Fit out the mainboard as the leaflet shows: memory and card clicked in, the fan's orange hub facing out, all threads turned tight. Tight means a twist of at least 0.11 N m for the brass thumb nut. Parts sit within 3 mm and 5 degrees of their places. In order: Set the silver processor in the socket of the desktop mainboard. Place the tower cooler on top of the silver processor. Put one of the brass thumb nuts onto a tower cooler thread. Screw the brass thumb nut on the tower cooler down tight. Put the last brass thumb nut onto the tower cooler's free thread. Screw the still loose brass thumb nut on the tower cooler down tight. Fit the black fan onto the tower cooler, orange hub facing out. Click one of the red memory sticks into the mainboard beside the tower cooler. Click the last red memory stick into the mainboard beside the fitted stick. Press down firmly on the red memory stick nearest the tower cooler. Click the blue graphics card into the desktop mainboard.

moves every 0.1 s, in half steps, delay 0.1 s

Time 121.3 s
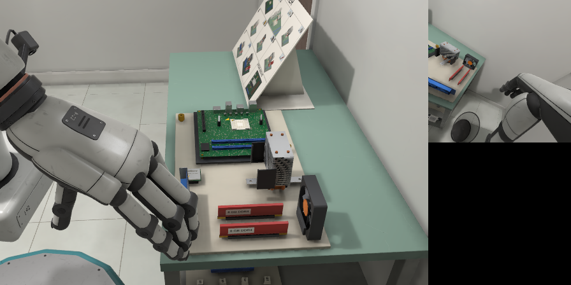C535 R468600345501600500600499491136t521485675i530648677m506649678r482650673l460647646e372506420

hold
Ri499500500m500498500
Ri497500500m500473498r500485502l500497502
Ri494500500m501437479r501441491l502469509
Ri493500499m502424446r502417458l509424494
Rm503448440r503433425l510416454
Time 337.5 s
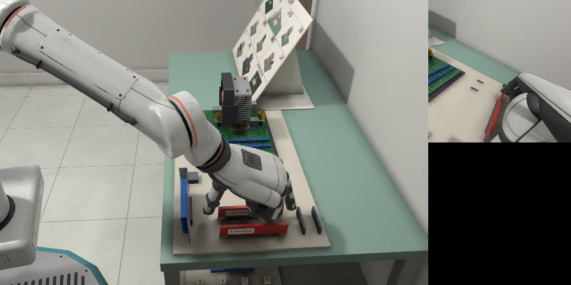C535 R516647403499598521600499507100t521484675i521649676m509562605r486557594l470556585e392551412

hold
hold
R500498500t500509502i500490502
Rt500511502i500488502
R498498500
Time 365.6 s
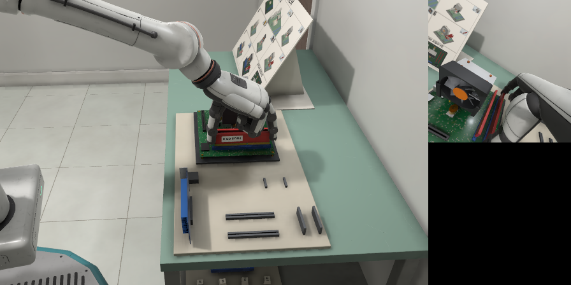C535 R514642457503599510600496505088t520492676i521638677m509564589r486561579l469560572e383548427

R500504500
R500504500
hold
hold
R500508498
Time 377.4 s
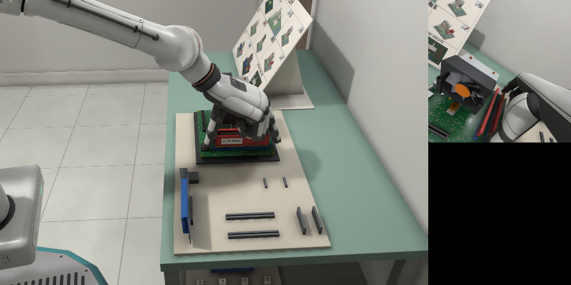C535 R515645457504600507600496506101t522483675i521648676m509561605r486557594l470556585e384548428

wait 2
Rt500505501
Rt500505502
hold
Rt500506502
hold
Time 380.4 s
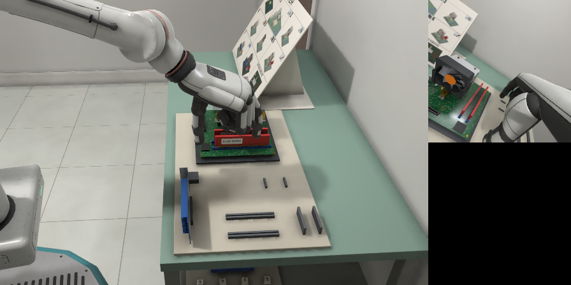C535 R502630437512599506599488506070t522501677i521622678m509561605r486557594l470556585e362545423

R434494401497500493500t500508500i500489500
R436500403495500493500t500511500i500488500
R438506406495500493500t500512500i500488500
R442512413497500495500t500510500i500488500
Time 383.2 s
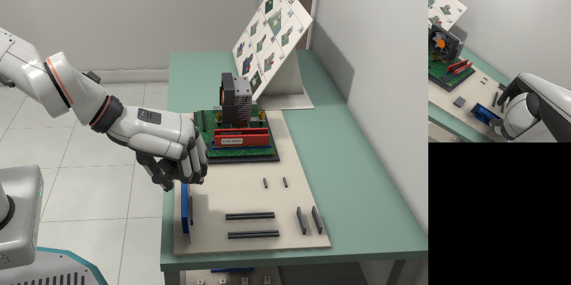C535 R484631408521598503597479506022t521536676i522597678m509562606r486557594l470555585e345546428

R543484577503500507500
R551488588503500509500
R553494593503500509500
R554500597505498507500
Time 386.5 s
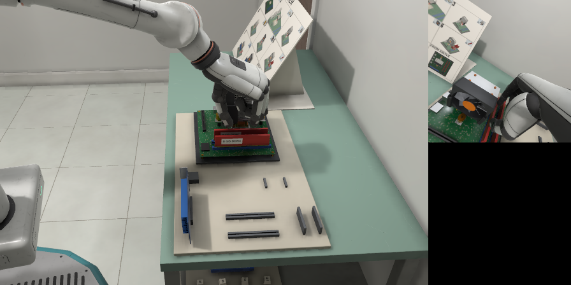C535 R514636463503600509600497506022t521536676i522597678m509562606r486557594l470555585e382548428

R498514498
R498520498
R498524498t500501500
R498530498500500500500
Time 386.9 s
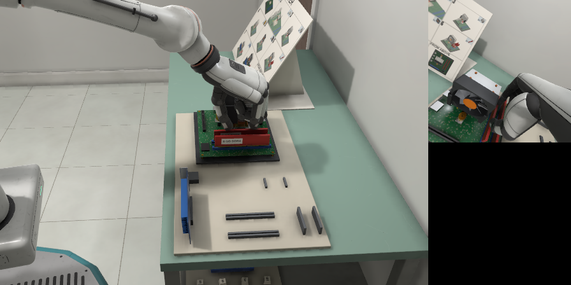C535 R514637463502600509600497506022t522536676i522597678m509562606r486557594l470555585e383548428

R498534498
hold
R498534500i500498500
Rt500509499i501489498m500500497r500501497l500501498
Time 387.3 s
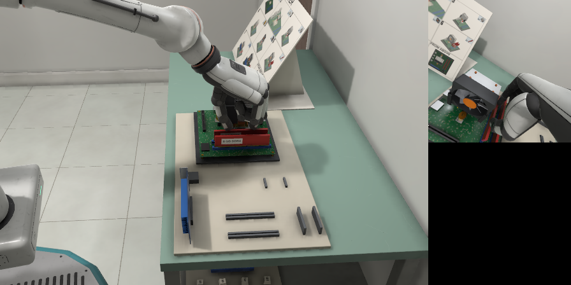C535 R513637463501600509600498506022t522536676i522597678m509562606r486557594l470555585e383548428

Rt501518496i502481495m500499495r500500496l501500496
Rt502521495i503480494r500500496l501500496
Rt500498501i498511502m500500503r500500503l500500502
R506532499t499495502m500500503r500500503l500500503
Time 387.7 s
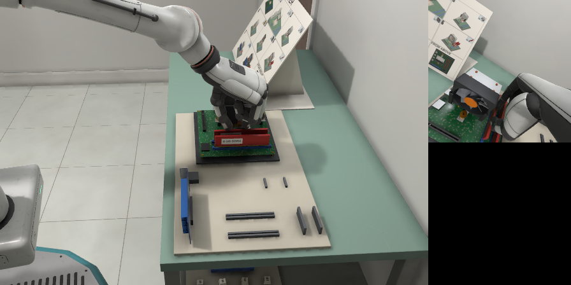C535 R512638463500600509600499506008t522540675i524578673m509561601r486557590l470555581e383548428

Rm500501503
R500532498t499496502r500500501l500500501
R498526498t500497502i500503501
R498518498
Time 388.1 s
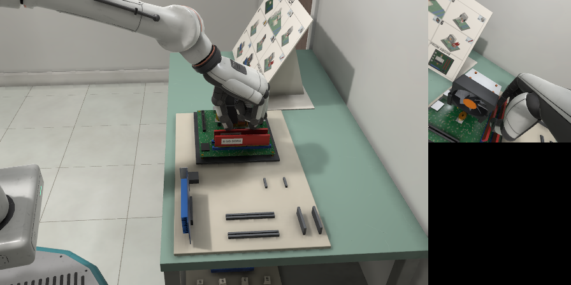C535 R514637463501600509600499506021t521537676i522596678m509562605r486557593l470555584e383548428

R498510498i500501500
R498502498
R498490498
R498482500i499500500
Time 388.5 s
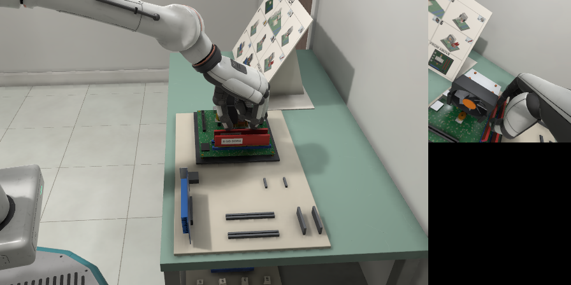C535 R514637463501600509600498506023t522536677i522597678m509562605r486557594l470555584e383548428

R498482500t499500500
Rt500502499
hold
hold
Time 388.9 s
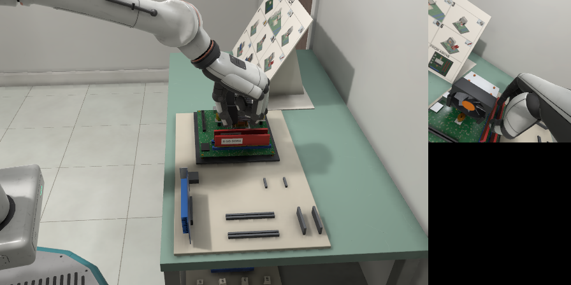C535 R514634463502600509600497506022t521536677i521597678m509562605r486557594l470555584e382547428

R498498500
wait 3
R498508500
R498518500
R498522500
R500514502
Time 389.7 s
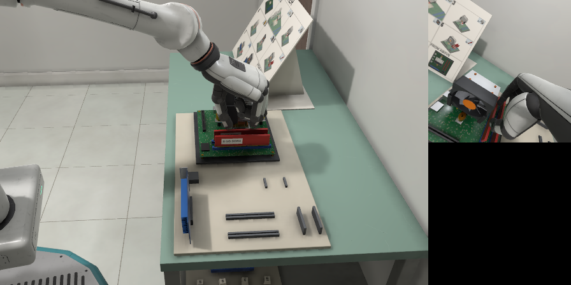C535 R514637463502600509600497506022t521536677i521597678m509562605r486557594l470555584e382548428

R500508502
R498502502
R498492498500500500500
R499482496
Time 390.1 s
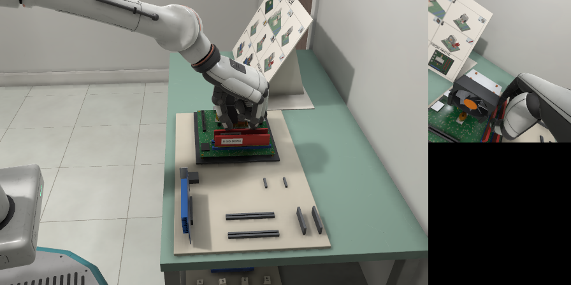C535 R513637463502600509600498506022t521536677i521597678m509562605r486557594l470555584e383548428

R499482496
R498490498
R498498498
hold
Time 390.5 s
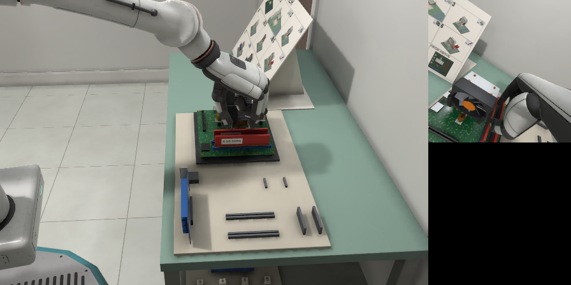C535 R514634463502600509600497506022t521536677i521597678m509562605r486557594l470555584e382548428

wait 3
R487494481500500498500
R477488459499500496500
R465480437497500493500
R453478421497500493500
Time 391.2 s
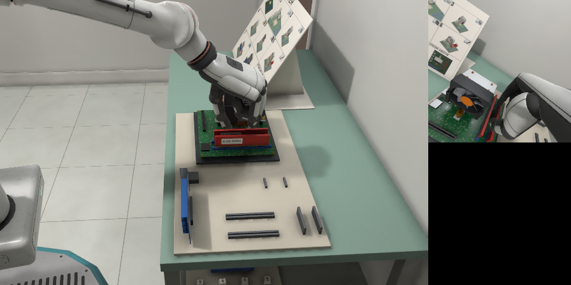C535 R511633457504600508600495506022t521536677i521597678m509562605r486557594l470555584e375546426

R447480411497500493500
R446484405497500493500
R446488405497500491500
R444494405495500493500
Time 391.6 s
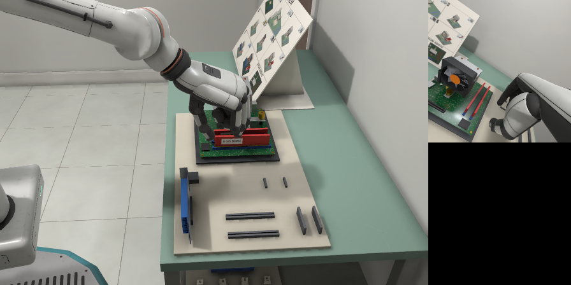C535 R500629438511599507599489506022t521536677i521597678m509562605r486557594l470555584e359545423

R444498405495500493500
R446502405495500493500
R451508410495500495500
R456514419497500495500
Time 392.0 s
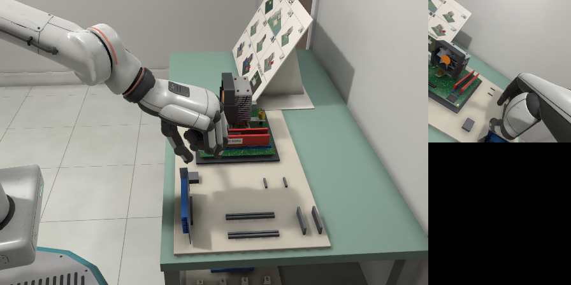C535 R489629418518598505598482506022t521536677i521597678m509562605r486557594l470555584e347546426

R466514441496500497500
R480512464496500499500
R491508482
R496506491
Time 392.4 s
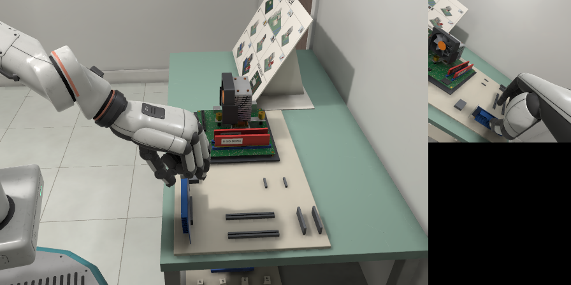C535 R483632406520598503598479507022t521536677i521597678m509562605r486557594l470555584e345546429

R497504495500500500500
hold
R498500498
R498500498
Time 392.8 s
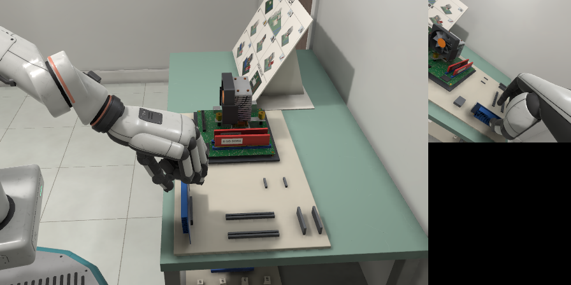C535 R482632405521598503598479507022t521536677i521597678m509562605r486557594l470555584e345546429

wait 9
R500500500
hold
hold
R500500500
hold
R500504500
R500520500498502500500
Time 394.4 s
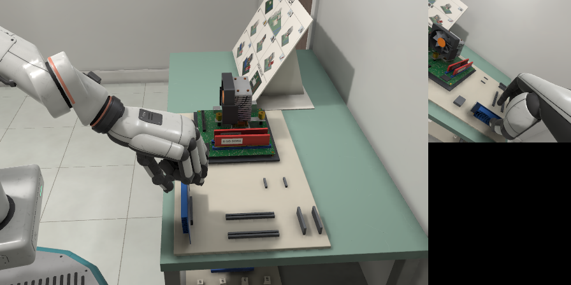C535 R483633405520598503598479507022t521536677i521597678m509562605r486557594l470555584e345546429

R500540500
R500546500
R500538500
R500522500
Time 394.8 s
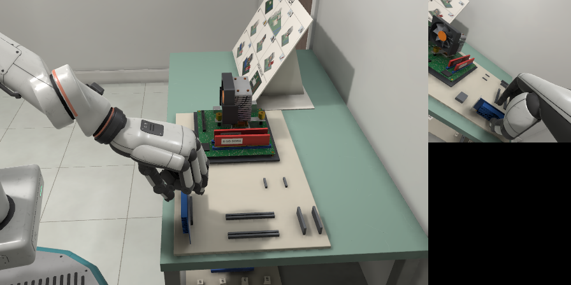C535 R483641405520598502598480506022t521536677i521597678m509562605r486557594l470555584e348546428

hold
hold
Rt500503500i500497500
Rt500505500i500495500
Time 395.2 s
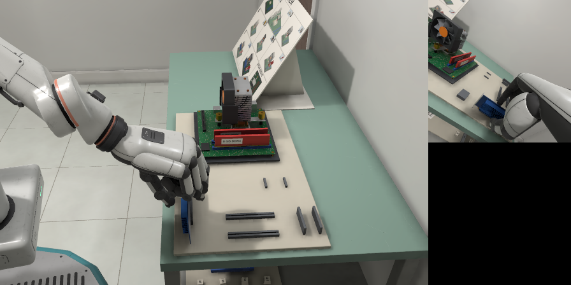C535 R483643405521598502598479506021t521537677i521596678m509562605r486557594l470555584e349545427

Rt500505500i500495500
Rt500505500i500495500
Rt500504500i500495500
Rt500504500i501494500
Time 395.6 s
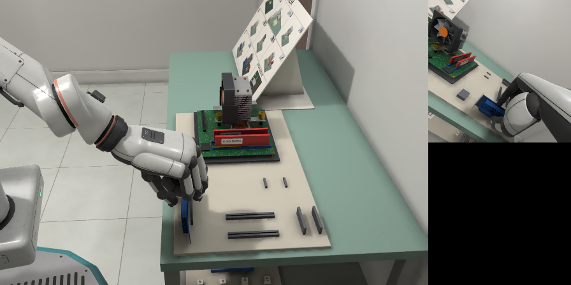C535 R483643405521598502598479506012t522543677i522590678m509562605r486557594l470555584e349545427

Rt500504500i501494500
Rt500504500i501494500
Rt500505500i500494500
Rt499505500i500494500
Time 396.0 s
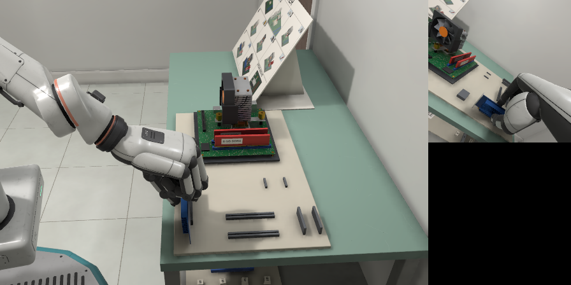C535 R483643405521598502598479506003t522548677i523583679m509562605r486557594l470555584e349545427

Rt500505500i500499500
Rt500503499i501494498
Rt501511496i502486495m500500497r500501497l500501498
Rt502519493i504478492m500499495r500500496l501501496
Rt502522492i504476491m500500495r500500496
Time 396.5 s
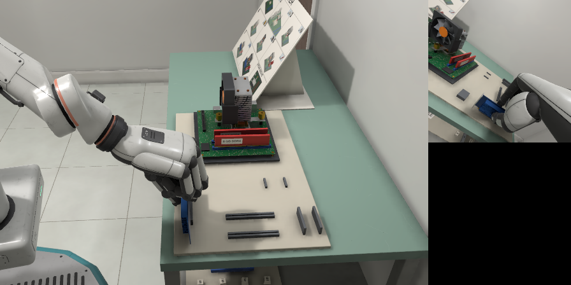C535 R483643405521598502598479506000t522551676i523581678m509562603r486557592l470556583e349545427

Rm500500495r500500496l501501496
Rm500500496r500500496l501501497
Rm500500496r499500496l500501497
Rm500500496r499501496l500501497
